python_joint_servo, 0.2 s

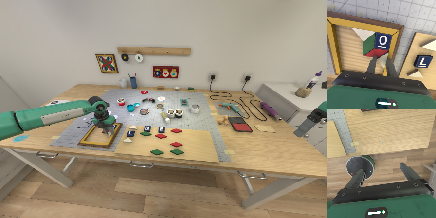R joints 100 90 -76 113 -80 113 -155, 408 -525 263, 0 0 -100, 0 -100 0, 110. L joints 91 58 -103 100 -91 78 -143, 583 356 33, -1 0 -100, -8 -100 0, 28. Torso joints 621. Base. Camera 141 2 563, 79 3 -61, 3 -100 0
right.servo_j([1.750, 1.569, -1.318, 1.971, -1.396, 1.969, -2.706])
right.gripper.move(0.110)
left.servo_j([1.595, 1.019, -1.799, 1.738, -1.587, 1.368, -2.504])
left.gripper.move(0.028)
torso.move(0.621)
base.move(0.000, 0.000, 0.000)

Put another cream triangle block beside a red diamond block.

left.servo_j([1.595, 1.016, -1.798, 1.736, -1.587, 1.368, -2.504])
left.gripper.move(0.024)
